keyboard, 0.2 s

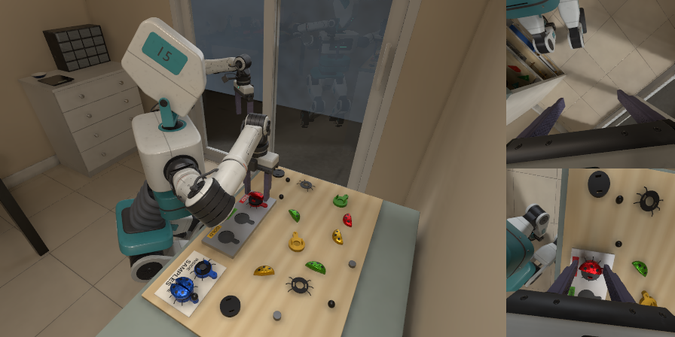R 9 618 719, 0 100 0, 86 0 -50, 62. L -47 583 1255, 0 100 0, -42 0 91, 128. Base. Camera 672, 0 58 81, 100 1 0

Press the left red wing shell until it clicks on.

R> r13 z8
